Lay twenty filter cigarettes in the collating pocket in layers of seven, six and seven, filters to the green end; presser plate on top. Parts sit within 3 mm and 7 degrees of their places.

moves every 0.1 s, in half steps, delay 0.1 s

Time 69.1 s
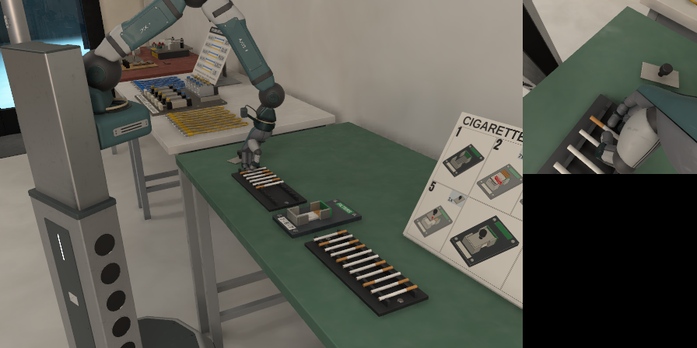C523 R490646597495581441456551573003t518534606i518559607m506544574e462515603

hold
Ri501496500
Rt500503500i500502500
Rt500499499i500499500
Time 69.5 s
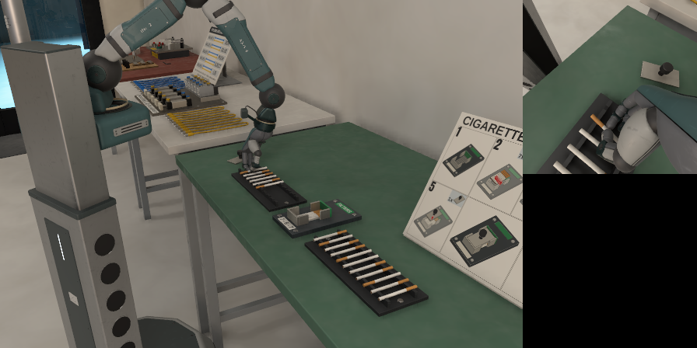C523 R491646597495581441456551574000t518537607i519555608m506544574e462515603

Ri500499499m500500498
R499500504t500500499i500498500m500500497
R498496502m500500497
R500488502t500502499m500500497
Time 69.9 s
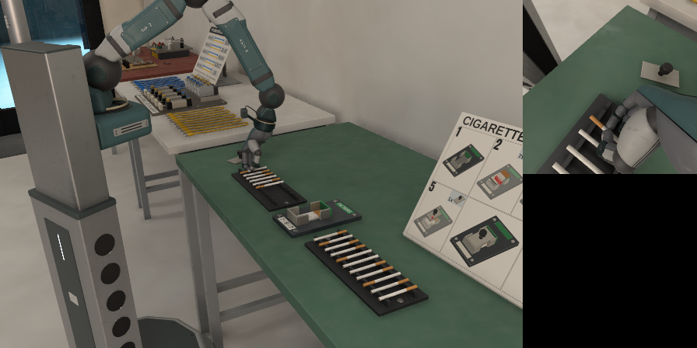C523 R490646597495581441456551574000t518536606i519554607m506544572e462515603

R500480502i500498499
R500476500m500500498
R500478500
R500480500
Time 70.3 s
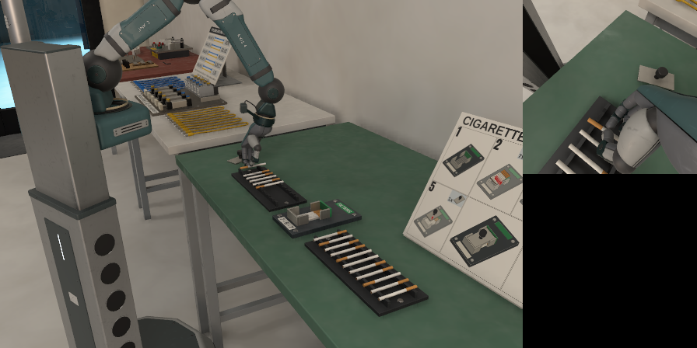C523 R490642597496581441456552573000t518536606i519553607m506544569e460513603

R500486500
R500494500
R500498500
hold
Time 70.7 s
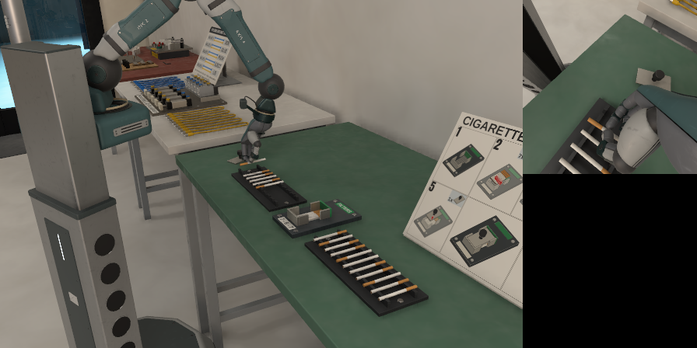C523 R490639597495581441456551574000t518537606i519553607m506544569e459511603

hold
R501496496500504498500
R505494491497512496500
R511494482495522495500
R518494474493532493500
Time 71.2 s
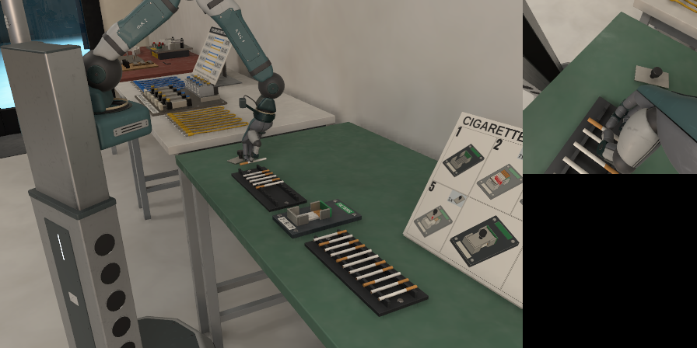C523 R491639596493580440462553575000t518537606i519553607m506544569e459510602

R524494463490546492500
R528494454490558490500
R535494443487570486500
R539496434487580484500
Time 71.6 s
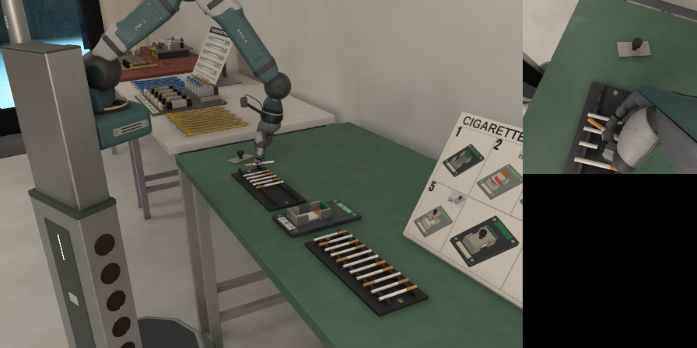C523 R496637587475577441496560580000t518537606i519553607m506544569e459511597

R542496426487588484500
R543496423489592484500
R543496421489594482500
R543496419491594481500
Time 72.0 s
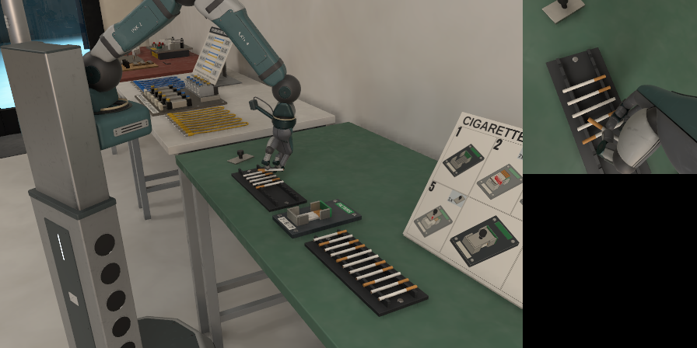C523 R504636571449576460552564556000t518537606i519553607m506544569e460513585

R540496418493592481500
R538496418495590481500
R538496418497590480500
R536498418498590480500
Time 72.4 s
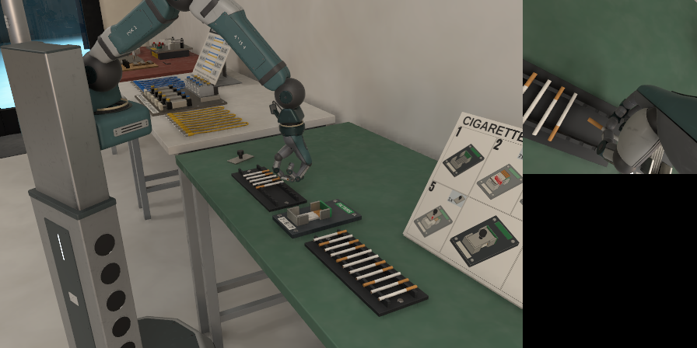C523 R514636552445583500583555496000t518537606i519553607m506544569e458515572

R534500417500588480500
R532500417500586480500
R531500423502580477500
R528502428502576477500
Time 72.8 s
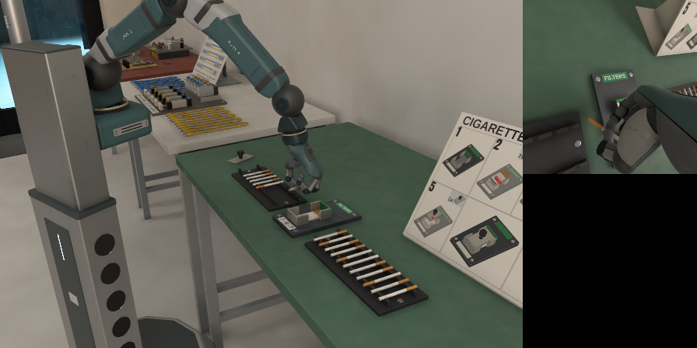C523 R521636537465589528573545449000t518537606i519553607m506544569e457518565

R523502437504566479500
R519504446505554483500
R515504459503542485500
R512506467502532487500
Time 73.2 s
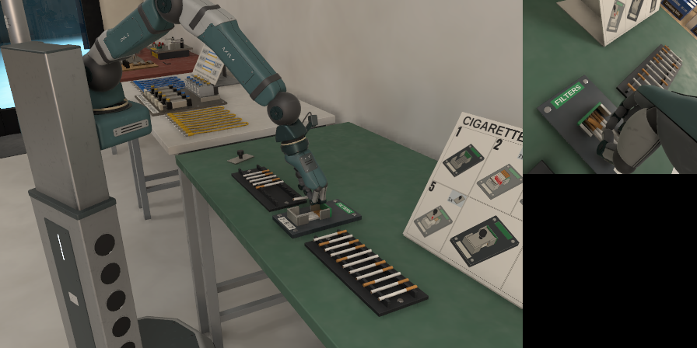C523 R528636525494591541548539421000t518537606i519553607m506544569e456520559

R506506479503522491500
R504508487501514496500
R501510494
R500510498
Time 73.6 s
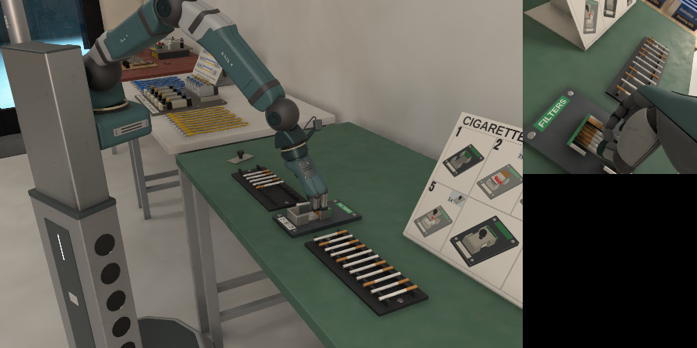C523 R530638521505590543538538415000t518537606i519553607m506544569e456522557

R500508500
R500504500
R500502500
hold
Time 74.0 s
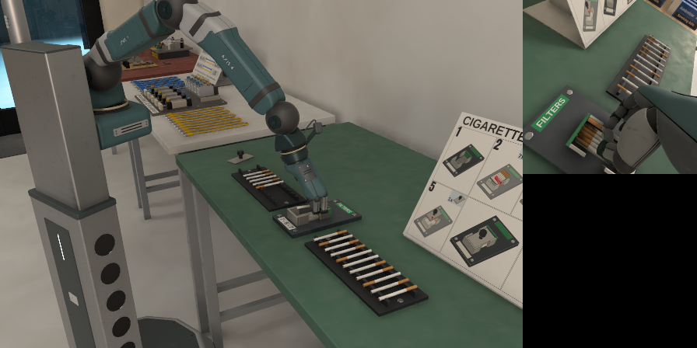C523 R530639520505590542538537415000t518537606i519553607m506544569e456524557

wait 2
R500506500
R500514500
R500518498
R502518498
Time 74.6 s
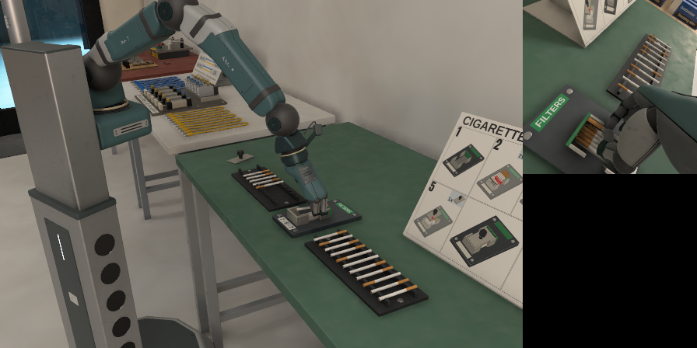C523 R530641520505590542538537415000t518537606i519553607m506544569e457525556

R500516498
R500514500
R500512500
R500510500
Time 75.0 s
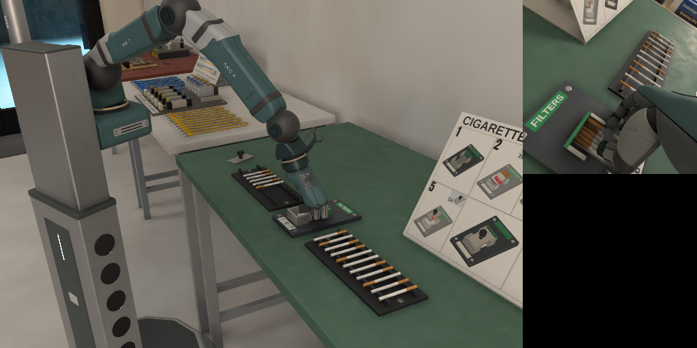C523 R530645520505590542538538415000t518537606i519553607m506544569e458527556

R500506500
R500504500i500499500
Rt500501500
Rt500499500i500501500
